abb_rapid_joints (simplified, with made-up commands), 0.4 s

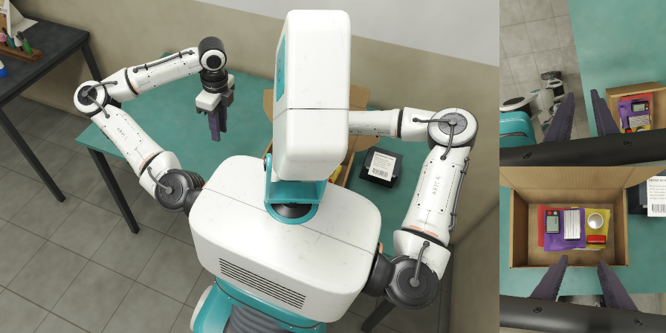R joints 115 4 -107 103 -87 74 -75, 426 34 178, 31 -3 -95, -13 -99 -1, 55. L joints 127 70 -97 123 116 -106 -34, 326 299 295, -1 0 -100, 100 1 -1, 30. Torso joints 366. Base. Camera -290 -77 1018, 58 26 -77, 42 -91 1
T_ROB_R: MoveAbsJ [114.7,4.2,-107.3,103.1,-86.9,73.8,-75.1], v10, fine, tool0;
T_ROB_R: g_MoveTo 54.7;
T_ROB_L: MoveAbsJ [126.9,70.1,-97.4,122.8,116.2,-105.9,-33.9], v10, fine, tool0;
T_ROB_L: g_MoveTo 29.7;
Set_torso [366.4];
Set_base [0.0,0.0,0.0];

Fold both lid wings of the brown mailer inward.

T_ROB_R: MoveAbsJ [117.5,10.1,-105.5,97.5,-78.0,80.6,-72.6], v200, fine, tool0;
T_ROB_R: g_MoveTo 46.7;
T_ROB_L: MoveAbsJ [123.8,58.4,-100.2,105.0,112.1,-103.4,-41.7], v300, fine, tool0;
Set_base [0.1,0.0,0.0];
